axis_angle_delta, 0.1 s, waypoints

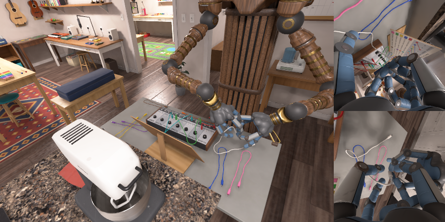R 616 174 223, -24 52 -82, 40 82 41, 44, tips 0 -32 179, 31 0 179, 0 32 179, -31 0 179. L 610 188 201, 34 -75 -57, 91 42 0, 4, tips 0 11 163, 115 0 177, 1 -12 164, -116 0 177. Base. Camera 1343 325 879, -62 -51 -59, -58 81 -9

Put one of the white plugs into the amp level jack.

right position: 0.1 0.0 0.1; rotation: -0.39 -0.69 0.61 0.8; gripper: 3.0; thumb: 0.0 0.6 0.1; index: -0.9 0.0 0.0; middle: 0.0 -0.9 0.0; ring: 0.8 0.0 0.0
left position: 0.0 0.0 0.0; gripper: 0.0; thumb: 0.0 -2.4 -2.4; index: 0.0 0.0 0.0; middle: -0.1 3.6 -3.9; ring: 0.0 0.0 0.0
base: 0.0 0.0 0.0
